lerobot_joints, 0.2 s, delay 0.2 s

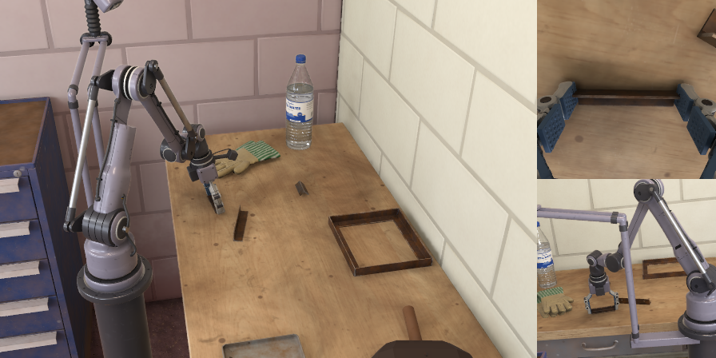R joints -57 32 148 -9 82 49, 276 358 9, 21 3 -98, 16 -99 0, 94. Camera 126 -1167 1020, 17 84 -52, 98 -20 0
{"j1.pos": -57.2, "j2.pos": 31.9, "j3.pos": 147.9, "j4.pos": -9.3, "j5.pos": 82.1, "j6.pos": 48.8, "grip.pos": 89}

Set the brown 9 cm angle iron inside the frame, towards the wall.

{"j1.pos": -57.2, "j2.pos": 31.3, "j3.pos": 147.1, "j4.pos": -9.3, "j5.pos": 82.2, "j6.pos": 48.7, "grip.pos": 80}
